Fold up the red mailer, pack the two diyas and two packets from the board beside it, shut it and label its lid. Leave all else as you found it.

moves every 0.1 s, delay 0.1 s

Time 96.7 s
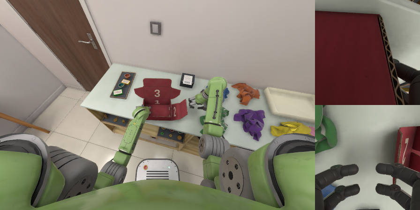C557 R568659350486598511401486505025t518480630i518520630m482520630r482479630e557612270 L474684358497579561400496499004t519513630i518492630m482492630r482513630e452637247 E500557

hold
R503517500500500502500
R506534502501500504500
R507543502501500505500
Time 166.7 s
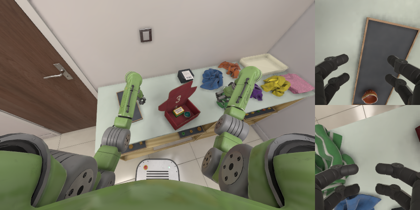C557 R618653359500599510400500500024t518479631i518520630m482520630r482479631e577605288 L460662360490599505415493448064t519540646i518460647m482460646r482540646e457615280 E500557

L464506546505500499500
L463506546505500500500
L463505546505501500500
L464505546506501499500
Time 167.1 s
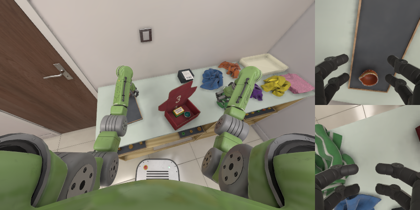C557 R618653359500599510400500500024t518479631i518520630m482520630r482479631e577605288 L446665379491599509415497448064t519540646i518460647m482460646r482540646e452613294 E500557

L466505542
L478503527504500500500
hold
L499500500
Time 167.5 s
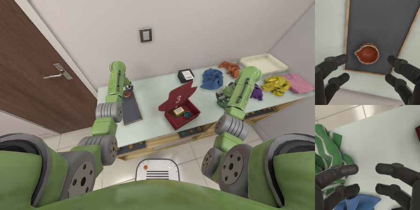C557 R618653359500599510400500500024t518479631i518520630m482520630r482479631e578605287 L435667393492599514414500449064t519540646i518460647m482460646r482540646e446606307 E500557

hold
L500501498
L499512498
L498523498
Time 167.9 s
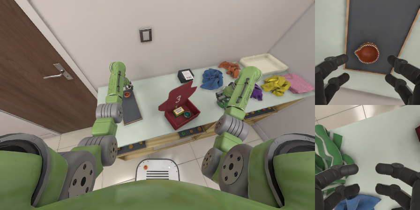C557 R618653359500599510400500500024t518479631i518520630m482520630r482479631e577605288 L435667394491598515414500449064t519540646i518460647m482460646r482540646e446607307 E500557

L498526498
L499523498
L499520498
L500517498
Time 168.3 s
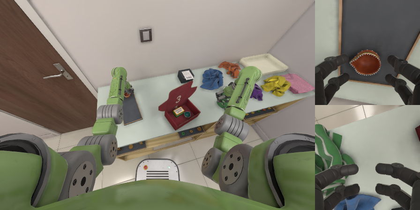C557 R618653359500599510400500500024t518479631i518520630m482520630r482479631e578605288 L434677393491599515414500449064t519540646i518460647m482460646r482540646e446609306 E500557

L500510498
hold
hold
Lt500497500i500503500m500503500r500497500
Lt500495500i500505500m500505500r500495500
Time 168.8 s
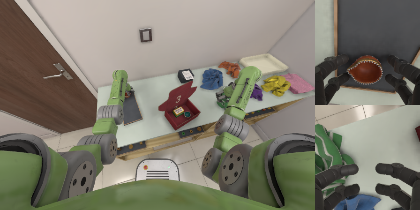C557 R618653359500599510400500500024t518479631i518520630m482520630r482479631e577605288 L434681393491599515414500449064t519540646i518460647m482460646r482540646e446611307 E500557

hold
Lt500495500i500505500m500505500r500495500
Lt500495500i500505500m500505500r500495500
Li500505500m500505500r500495500
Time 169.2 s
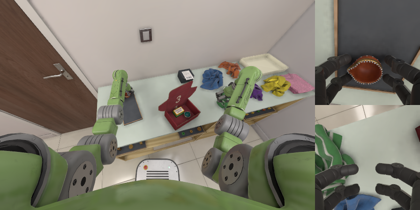C557 R618653359500599510400500500024t518479631i518520630m482520630r482479631e577605288 L434681393491598515414500449053t519534646i518465647m482465646r482535646e446611307 E500557

Lt500495500i500505500m500505500r500496500
Lt500496500i500505500m500505500r500496500
Lt500496500i500505500m500505500r500496500
Lt500496500i500505500m500505500r500496500
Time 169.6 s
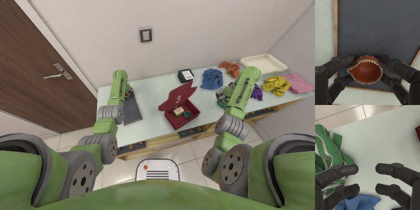C557 R618653359500599510400500500024t518479631i518520630m482520630r482479631e577605288 L434681393491598515414500449042t519529646i518471647m482471646r482530646e446611307 E500557

Lt500496500i500505500m500505500r500496500
Lt500496500i500505500m500504500r500496500
Lt500501500i500502500m500499500r500496500
Lt500499500m500501500r500499500
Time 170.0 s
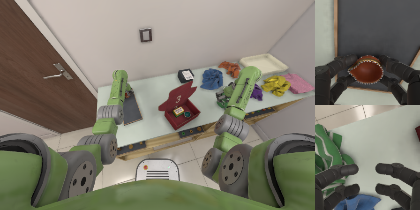C557 R618653359500599510400500500024t518479631i518520630m482520630r482479631e577605288 L434681393491598515414500449035t519526647i518475647m482474647r482526646e446611307 E500557

Lt500495499i500507498m500507498r500495499
Lt500491498i500512497m500513497r500491498
Lt500490497i500515495m500515496r500487496
Li500513496m500513496
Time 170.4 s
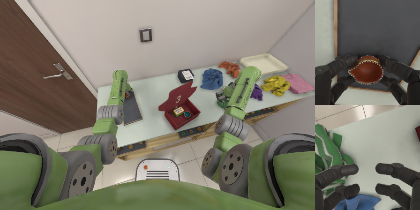C557 R618653359500599510400500500024t518479631i518520630m482520630r482479631e577605288 L434681393491599515414500449032t519525647i518477647m482476646r482525646e446611307 E500557

hold
hold
L499485499
L500472498
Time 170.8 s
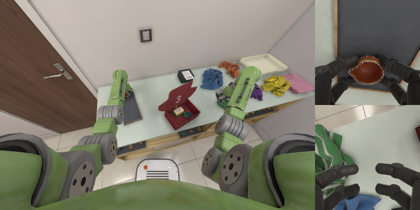C557 R618653359500599510400500500024t518479631i518520630m482520630r482479631e577605288 L434681393491599515414500449031t519525646i518478646m482477646r482525646e446611307 E500557

L504467493
L510473485499500500500
L519480473497500500500
L528486463496500501500e513512474
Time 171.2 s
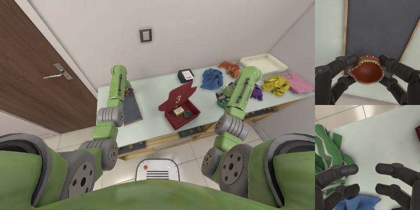C557 R618653359500599510400500500024t518479631i518520630m482520630r482479631e578605288 L437669389491599515414500448031t519525646i518478646m482477646r482525646e447610303 E500557

L534490456496500501500e515516471
Re500500501 L536492454496499501500e515512469
L536493453495499500500
L536493452495500500500
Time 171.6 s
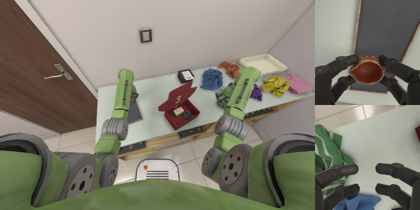C557 R618654359500599510400500500024t518479631i518520630m482520630r482479631e577607288 L451666372490599510415496448031t519525646i518478646m482477646r482525646e452617291 E500557

L535493452495500500500
L535493453495500501500
L535493453495500501500
L536493453495499500500
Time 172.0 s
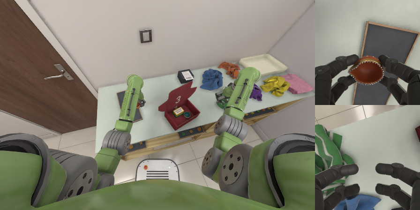C557 R618654359500599510400500500024t518479631i518520630m482520630r482479631e577607288 L465663353488599505415492449031t519525646i518478646m482477646r482525646e457618277 E500557

L536493453495499500500
L536493453495500500500
L536493453495500500500
L536493456496500500500e503491482
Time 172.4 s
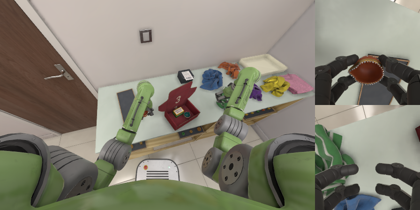C557 R618654359500599510400500500024t518479631i518520630m482520630r482479631e577607288 L480660334488599500415489449031t519525646i518478646m482477646r482525646e459615265 E500557

Re500501501 L539494468497500500500e507495493
Re500502501 L542496483498500499500e513495505
L547498502500500497500
L550499516502500497500
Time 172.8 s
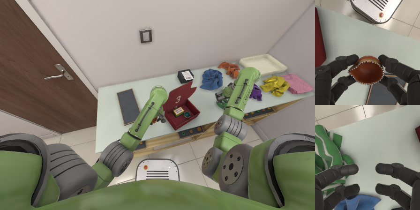C557 R618654359500599510400500500024t518479631i518520630m482520630r482479631e577607289 L497658323488599497415488449031t519525646i518478646m482477646r482525646e462612262 E500557

L553499520506500497500
L555499517509500498500
L556500513510501498500
L557501512510501498500
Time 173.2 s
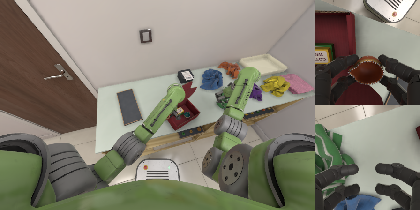C557 R617655359500599510400500500024t518479631i518520630m482520630r482479631e577607288 L519658331490599505415494448031t519525646i518478646m482477646r482525646e473611270 E500557

L556505511508500498500
L553507510506500499500
L534505506
L514501502
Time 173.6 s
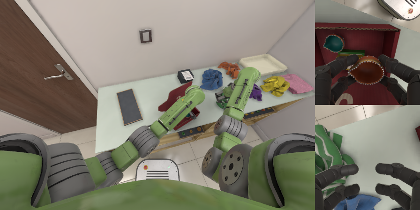C557 R617654359500599510400500500024t518479631i518520630m482520630r482479631e577607288 L541660336490599514414499448031t519525646i518478646m482477646r482525646e487609276 E500557

hold
hold
hold
hold
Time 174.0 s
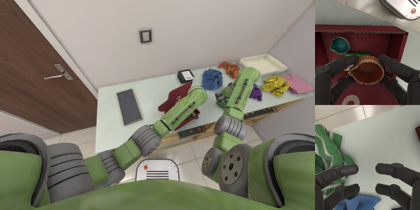C557 R617654359500599510400500500024t518479631i518520630m482520630r482479631e577607288 L542660336491598515414500448031t519525646i518478646m482477646r482525646e489608277 E500557

L501515498498500502500
L502530497497500505500
L501537496498500505500
L500533497499500502500
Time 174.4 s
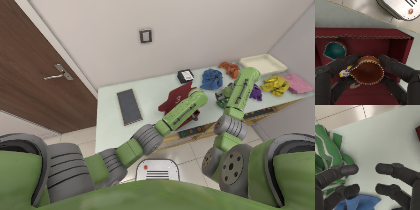C557 R617654359500599510400500500024t518479631i518520630m482520630r482479631e577607288 L543668335486598512415495448031t519525646i518478646m482477646r482525646e491609278 E500557

L498529498e502512502
L498524499e501511501
L499520499
L500514499t499493498i501509498m501509498r501491498
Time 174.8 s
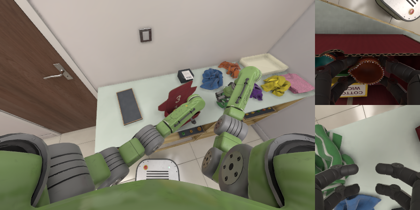C557 R617653359500599510400500500024t518479631i518520630m482520630r482479631e577606288 L543678335485598511415493448031t519525646i518478646m482477646r482525646e492612279 E500557

L499508499500500500500t500498499i500503499m500503499r500497499
Lt500501500i500499500m500499500r500501500
L499499499t500501500i500499500m500499500r500501500
Lt500502500i500499500m500499500r500502500
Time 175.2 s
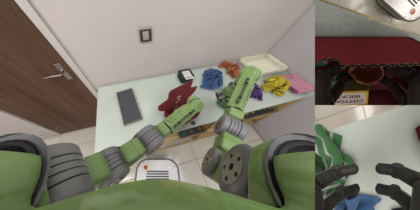C557 R617653359500599510400500500024t518479631i518520630m482520630r482479631e577606288 L542682335485598511415493448034t519526646i518476647m482475646r482526646e492613279 E500557

Lt500502500i500498500m500498500r500502500
Lt500506500i500493500m500494500r500506500
Lt500508500i500488500m500490500r500509500
Li500491500
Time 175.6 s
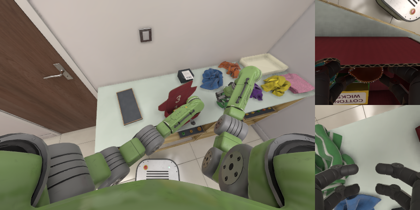C557 R617653359500599510400500500024t518479631i518520630m482520630r482479631e577606288 L543681335485598511415493448043t519531646i518472647m482471646r482530646e492613279 E500557

Lt499504500r500504500
hold
hold
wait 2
R486498499 L499485499
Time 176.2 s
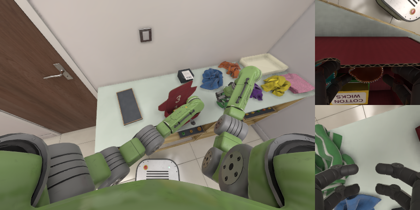C557 R617653359500599510400500500024t518479631i518520630m482520630r482479631e577606288 L543681335485598511415493448055t518536646i518465647m482465646r482535646e492613279 E500557

R475497499 L499470499t500497500i500503500m500503500r500498500
R478498498 L498459499500501500500t500492500i500505500m500508500r500492500
L493458497500502500500t500490500i500505500m500506500r500490500
R498499499 L483461494499506499500t500495500i500505500m500505500r500496500
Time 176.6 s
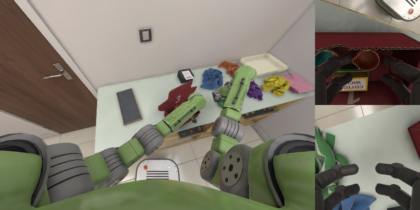C557 R611652359500599510400500500024t518479631i518520630m482520630r482479631e573607287 L543672335486598511414493449050t518533646i518467647m482467646r482533646e492610278 E500557

L470468490499510499500t500497500i500505500m500505500r500496500e475503487
L456478486498515498500t501500500i500501500m500501500r500499500e464512480
L446485483498519498500t500496499i500506499m500505499r500494499e457515475
L441489481498521498500t500499500i500503500m500502500r500499500e455514472
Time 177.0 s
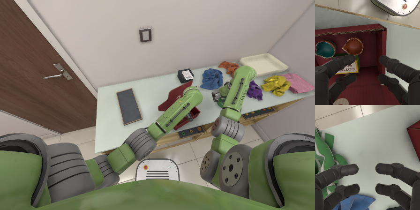C557 R610653359500599510400500500024t518479631i518520630m482520630r482479631e573607287 L532658332490599512408496461039t518527646i518472647m482473646r482527646e481611273 E500557

L441490481498521498500t500498499i500505499m500504499r500497499e458512472
L442491482497520498500t500501501i500500501m500500501r500501501
L447491483497519498500
L465494489498512499500
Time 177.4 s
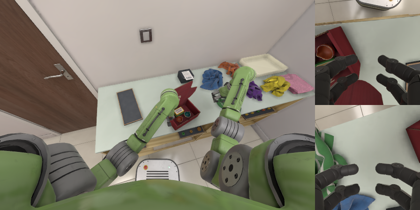C557 R611653359500599510400500500024t518479631i518520630m482520630r482479631e574608287 L509654325498599512401499489033t518525646i518476646m482476646r482524646e464616261 E500557

L486498495499505500500
hold
hold
L499500499
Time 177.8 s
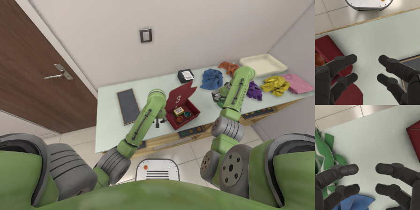C557 R611653359500599510400500500024t518479631i518520630m482520630r482479631e574608287 L501653322501599511400501501035t518526647i518474647m482475647r482526647e459617256 E500557

hold
R498498498 L497500498
R498498498
R498498499 L498500499
